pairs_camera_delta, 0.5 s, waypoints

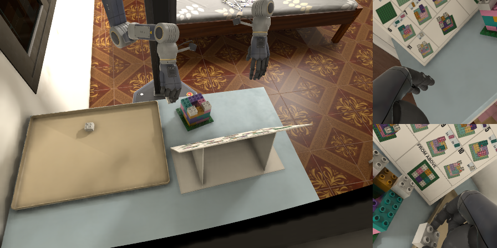R -63 -108 904, -23 59 77, 35 79 -50, 14, tips 15 26 124, 16 66 125, 6 45 63, -10 43 56, -22 42 51. L 285 -253 1018, -3 54 84, -3 -84 54, 96, tips 15 12 123, 21 -106 124, 4 -106 125, -12 -107 122, -28 -104 102. Base. Camera 836, 4 -55 -84

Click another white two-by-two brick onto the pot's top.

R: position x=+104 y=-40 z=+16 rotation rx=+0.1 ry=-1.9 rz=-3.2 grip=-14 thumb thumb_x=+4 thumb_y=+33 thumb_z=-13 index index_x=+4 index_y=-31 index_z=-14 middle middle_x=+0 middle_y=+0 middle_z=+0 ring ring_x=+0 ring_y=+0 ring_z=+0 little little_x=+1 little_y=+0 little_z=+0 | L: position x=+0 y=+0 z=+0 thumb thumb_x=+0 thumb_y=+0 thumb_z=+0 index index_x=+0 index_y=+0 index_z=+0 middle middle_x=+0 middle_y=+0 middle_z=+0 ring ring_x=+0 ring_y=+0 ring_z=+0 | base forward=+0 left=+0 turn_left=+0.0
